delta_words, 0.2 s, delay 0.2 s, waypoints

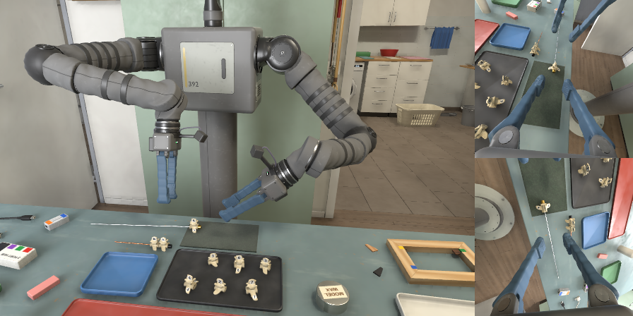R -184 396 699, -3 95 -32, -9 -32 -94, 41. L -24 421 673, -79 60 7, 9 0 100, 40. Camera 1291, 0 38 92, 100 0 0

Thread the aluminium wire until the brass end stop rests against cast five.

R left 4 up 3 away 2 tipaway 1 L right 14 up 12 near 2 tipright 5
